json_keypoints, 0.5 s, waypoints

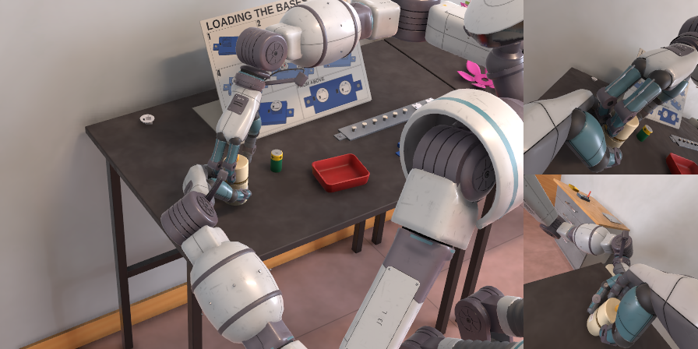R 555 327 92, 1 0 -100, -32 95 0, 52, tips 20 22 153, 29 95 154, 5 94 155. L 558 333 36, 0 -87 -50, -100 0 1, 47, tips 22 -26 153, 30 -92 155, 6 -94 155. Camera -585 1274 1214, 59 -53 -61, -64 -77 4
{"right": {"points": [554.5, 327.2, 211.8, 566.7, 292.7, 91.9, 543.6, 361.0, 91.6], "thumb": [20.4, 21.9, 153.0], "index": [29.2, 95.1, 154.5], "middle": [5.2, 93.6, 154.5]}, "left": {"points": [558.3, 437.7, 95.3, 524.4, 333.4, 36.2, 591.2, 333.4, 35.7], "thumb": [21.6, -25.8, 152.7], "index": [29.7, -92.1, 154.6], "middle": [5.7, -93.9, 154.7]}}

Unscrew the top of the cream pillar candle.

{"right": {"points": [555.1, 327.6, 212.2, 539.7, 288.3, 92.3, 570.6, 366.0, 92.1], "thumb": [20.9, 15.9, 152.9], "index": [30.2, 99.5, 154.5], "middle": [5.2, 99.8, 154.5]}, "left": {"points": [558.3, 437.8, 95.0, 531.5, 333.5, 35.9, 584.0, 333.6, 35.3], "thumb": [24.7, -54.1, 145.2], "index": [29.1, -75.0, 150.8], "middle": [5.8, -84.8, 152.3]}}
